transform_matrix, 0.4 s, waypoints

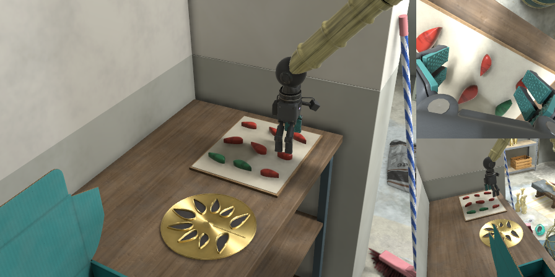R 708 -179 75, -1 1 -100, -24 97 1, 112. Camera 152 960 896, 51 -67 -54, -82 -57 -6
matrix: -0.970 -0.245 -0.005 0.708 -0.245 0.970 0.006 -0.179 0.004 0.007 -1.000 0.075; gripper: 0.112

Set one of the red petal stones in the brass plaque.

matrix: -0.969 -0.246 0.002 0.710 -0.246 0.969 0.000 -0.180 -0.002 0.000 -1.000 0.074
